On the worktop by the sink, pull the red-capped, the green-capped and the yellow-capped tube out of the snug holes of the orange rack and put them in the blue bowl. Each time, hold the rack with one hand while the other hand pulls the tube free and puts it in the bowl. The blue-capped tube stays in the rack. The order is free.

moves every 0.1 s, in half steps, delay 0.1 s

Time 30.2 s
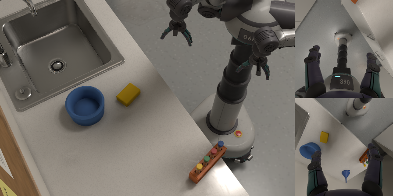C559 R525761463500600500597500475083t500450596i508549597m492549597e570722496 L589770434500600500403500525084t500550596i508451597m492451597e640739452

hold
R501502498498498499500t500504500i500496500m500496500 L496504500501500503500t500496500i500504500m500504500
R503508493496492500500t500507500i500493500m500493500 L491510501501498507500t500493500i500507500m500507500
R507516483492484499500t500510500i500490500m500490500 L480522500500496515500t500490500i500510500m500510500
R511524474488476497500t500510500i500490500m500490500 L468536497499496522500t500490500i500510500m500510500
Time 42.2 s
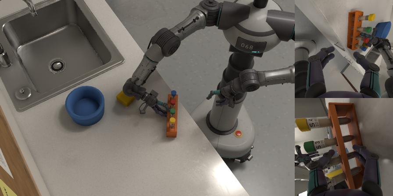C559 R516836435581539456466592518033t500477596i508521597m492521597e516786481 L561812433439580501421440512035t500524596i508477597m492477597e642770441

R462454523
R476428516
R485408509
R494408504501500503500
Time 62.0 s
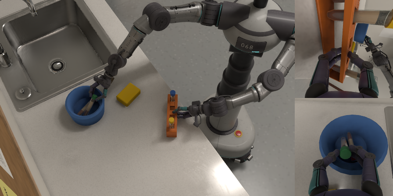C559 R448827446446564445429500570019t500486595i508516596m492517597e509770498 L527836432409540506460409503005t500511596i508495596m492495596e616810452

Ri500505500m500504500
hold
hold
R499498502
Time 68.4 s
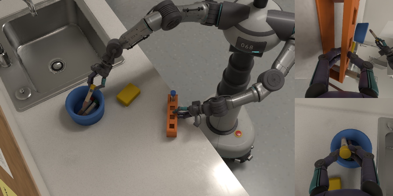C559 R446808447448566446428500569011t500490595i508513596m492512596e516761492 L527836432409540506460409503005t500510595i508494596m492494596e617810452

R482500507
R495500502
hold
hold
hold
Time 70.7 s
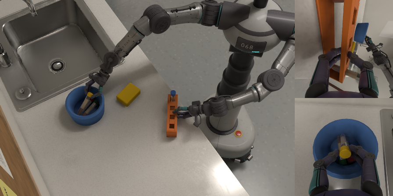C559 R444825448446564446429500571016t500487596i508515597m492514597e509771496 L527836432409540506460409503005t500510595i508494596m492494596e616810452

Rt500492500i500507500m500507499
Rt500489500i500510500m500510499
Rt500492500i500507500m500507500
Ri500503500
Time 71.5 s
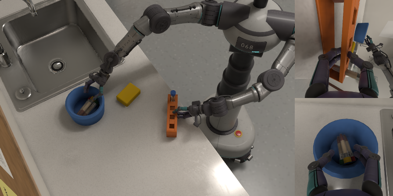C559 R444824448446564446429500571035t500477596i508523597m492523597e509770496 L527836432409540507460409503005t500510595i508494596m492494596e616810452

R514452513
R522436516499498497500
R529442514499496491500
R535458509498492484500
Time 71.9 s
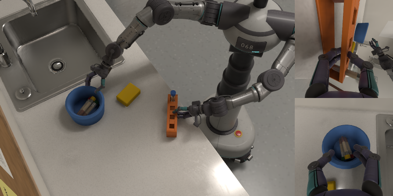C559 R448813451449566445428502570035t500477596i508523597m492523597e513759499 L527836432409540506460409503005t500510595i508494596m492494596e616810452

R541478500499488478500
R546492494497484471500
R548498490499482467500
R547498492499482467500
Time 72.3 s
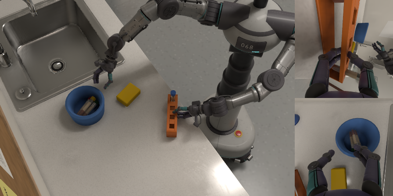C559 R458810450469573439423518561035t500477596i508523597m492523597e516755499 L527836432409540507460409503005t500510595i508494596m492494596e616810452

R547498492499482467500
R547498492499484467500
R548498490498484469500
R548498490498482469500
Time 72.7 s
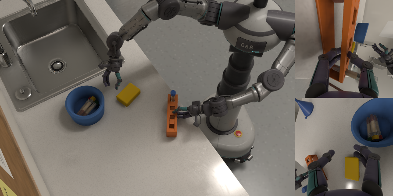C559 R469810448495577436423538551035t500477596i508523597m492523597e516755499 L527836432409540506460409503005t500510595i508494596m492494596e616810452

R547500492497482466500
R547500492497482466500
R548500490498484469500
R548500490498484469500
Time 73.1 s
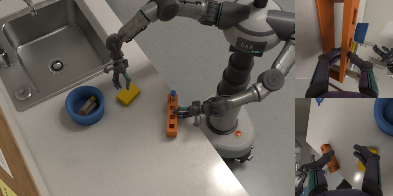C559 R479810446522574436428556541035t500477596i508523597m492523597e515757498 L527836432409540506460409503005t500510595i508494596m492494596e616810452

R548500490499482467500
R548500490499482467500
R548498490498482469500
R547500492496484468500
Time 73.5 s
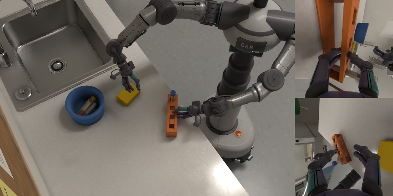C559 R490810444547565440439573532035t500477596i508523597m492523597e514760496 L527836432409540506460409503005t500510595i508494596m492494596e616810452

R547500492497484466500
R548500490499482467500
R548500490498482469500
R546500489498484469500
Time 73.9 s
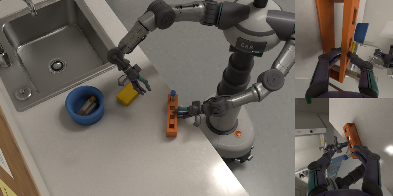C559 R501810442568550447455586524035t500477596i508523597m492523597e513765494 L527836432409540506460409503005t500510595i508494596m492494596e616810452

R538502492498486473500
R528502495499490482500
R517500496499496491500
R507498499500498496500 Lt500477486
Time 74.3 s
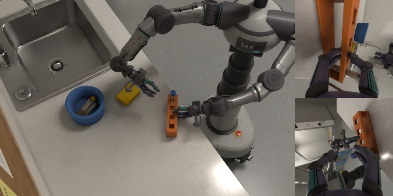C559 R507810440578539452466592520035t500477596i508523597m492523597e512767492 L527836432409540506460409503005t500510595i508494596m492494596e616810452

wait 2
Lt500482490i500517490m500517490
Lt500493497i500506497m500506497
Lt500501500i500499500m500499500
hold
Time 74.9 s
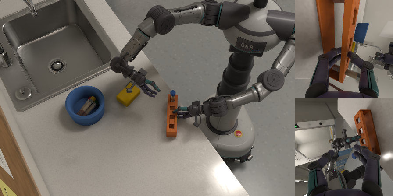C559 R508809441579538452467592520035t500477596i508523597m492523597e512768492 L527836432409541506460409503008t500512595i508493597m492493597e616810452

Li500499500m500499500
Lt500501500
Lt500503500i500498500m500498500
Lt500507500i500491499m500491499
Lt500511500i500488500m500488500
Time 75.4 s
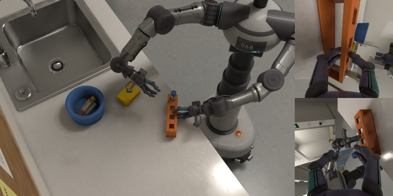C559 R507809440579538452467592520035t500477596i508523597m492523597e512768492 L527836432409541506459409503015t500516596i508490597m492490597e616810452

Lt500508500i500489500m500489500
Lt500504500
Lt500500501
hold
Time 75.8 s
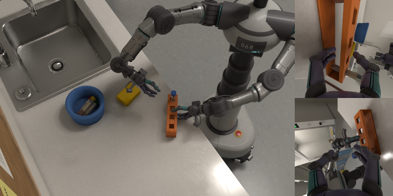C559 R507809440579538452467592520035t500477596i508523597m492523597e512768492 L527836432409541506459409503033t500523596i508479597m492479597e616810452

L509498499t500499500
L520498498
L538492497499502497500
R502504501 L557484498499502493500
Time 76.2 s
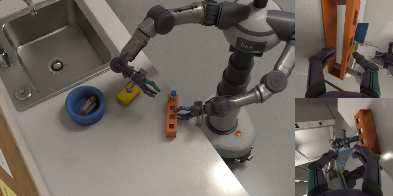C559 R507810440579538452467592520035t500477596i508523597m492523597e512768492 L532836432409541507459409503032t500522596i508479597m492479597e622809448

R503528499 L572468500496502483500
R505554498 L576450500494502473500
R506580496 L571442502494502467500
R506596496 L564440503493504465500
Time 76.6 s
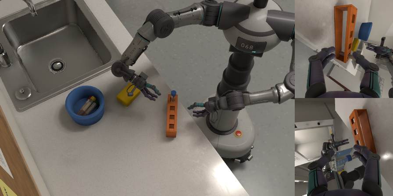C559 R508820440579538452467592520035t500477596i508523597m492523597e511774490 L547827432418557506444418507032t500522596i508479597m492479597e636793439

R506588496 L557440505493504465500
R506570496 L552442505495504465500
R504540500 L544450504496504470500
R502514501 L533460503495504476500
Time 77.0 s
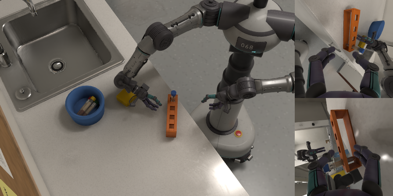C559 R510835439579538452467592520035t500477596i508523597m492523597e511785487 L559815432435575505425434512032t500522596i508479597m492479597e642778439

L519476502
L506492501500500496500
hold
hold
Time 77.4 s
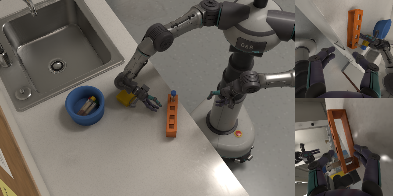C559 R510836439579538452467592520035t500477596i508523597m492523597e511786486 L561812432439579505422439513032t500522596i508479597m492479597e642775439

R514500493t500501500i500498500m500498500
R529502484t500504500i500495500m500495500
R539502475m500495500
R544502473t500504500i500495500m500495500
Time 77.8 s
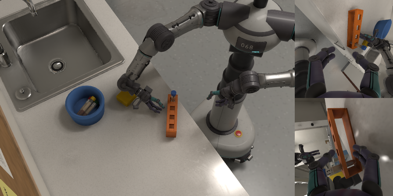C559 R515836436579538452467592520029t500479596i508520597m492520597e513784484 L561812432439579505422439513032t500522596i508479597m492479597e642775439

R535502480t500504500i500495500m500495500
R523502488t500504500i500495500m500495500
R511500494t500504500i500495500m500495500
Rt500504500i500495500m500495500
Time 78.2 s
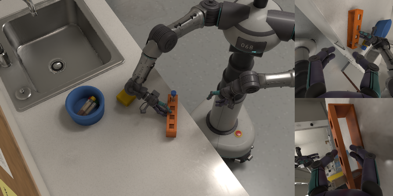C559 R520837433579538452467592520019t500484596i508514597m492514597e515782482 L561812432439579505422439513032t500522596i508479597m492479597e642775439

Rt500504500i500495500m500495500
R500500500t500504501i500495500m500495500
Rt500504501i500495500m500494500
Rt500499500i500495500m500494500
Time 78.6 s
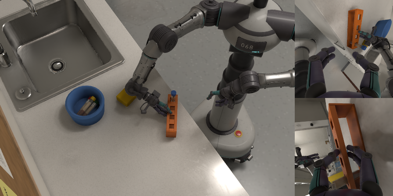C559 R520836433579538452467592520010t500487597i508509597m492508597e515782482 L561812432439579505422439513032t500522596i508479597m492479597e642775439

Ri500495500m500494500
Rm500499499
Rt500514495i500494497m500493496
Rt500524489i500488493m500486492
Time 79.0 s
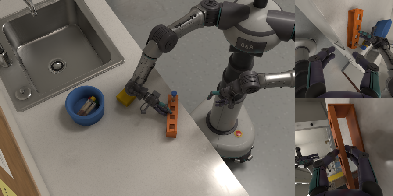C559 R520837433579538452467592520008t500487596i508506597m492506597e515782482 L561812432439579505422439513032t500522596i508479597m492479597e642775439

R503498499t500528483i500482488m500480488
R508500491500504500500t500525484i500481488
R516500478500510500500m500479487
R527500462500518500500i500480488
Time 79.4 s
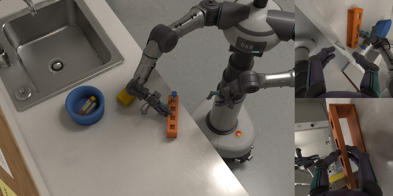C559 R522836431577538450468592521005t500490595i508506597m492506597e516781482 L561812432439579505422439513032t500522596i508479597m492479597e642775439

R538500447500524500500t500523485
R544500438502526501500e517486486
R547500435502528501500
R548500434500528500500
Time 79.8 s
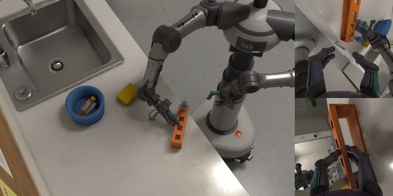C559 R531836418567538436473592527005t500490595i508506597m492506597e519779478 L561812432439579505422439513032t500522596i508479597m492479597e642775439

R548500434499528502500
R548500434499528502500
R547500435500528500500
R545500435500530500500
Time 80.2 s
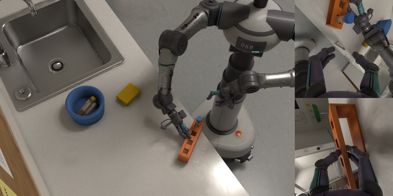C559 R541836403552538424478592531004t500490595i508506597m492506597e525779473 L561812432439579505422439513032t500522596i508479597m492479597e642775439

R546498433500530500500
R547498435500528500500t500523486i500479487
R543500440500526500500
R532500455502520501500
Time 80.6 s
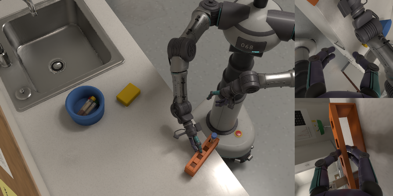C559 R550836389535538414485592535004t500490595i508506597m492506597e534782467 L561812432439579505422439513032t500522596i508479597m492479597e642775439

R523500473503512499500e536506483
R511500485500506500500 Le499492502
hold
R500500500
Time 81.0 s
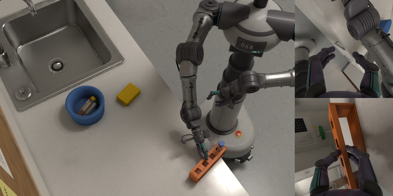C559 R553836385530539413487592536004t500490595i508506597m492506597e539783465 L561812432439579505422439513032t500522596i508479597m492479597e642774440

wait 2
Rt500518491i500484491m500483491
Rt500506498i500494498m500494498
Rt500499500i500501500m500501500
hold
Rt500500499
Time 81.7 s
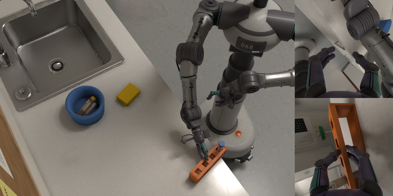C559 R553836385530539413487592536008t500488596i508508597m492508597e539783465 L561812432439579505422439513032t500522596i508479597m492479597e642774440

Ri500501499m500501499
Rt500498500i500503500m500503500
Rt500493500i500509499m500509499
Rt500488500i500511500m500512500
Rt500490500i500510500m500510500
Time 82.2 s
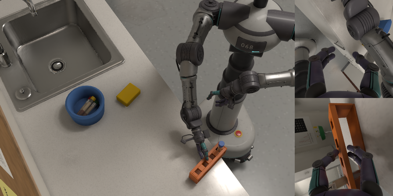C559 R553836385530539413487592537022t500481596i508515597m492515597e539783465 L561812432439579505422439513032t500522596i508479597m492479597e642774440

Rt500495500
Rt500500501
hold
R498498504
R496498509t500501500e502490501
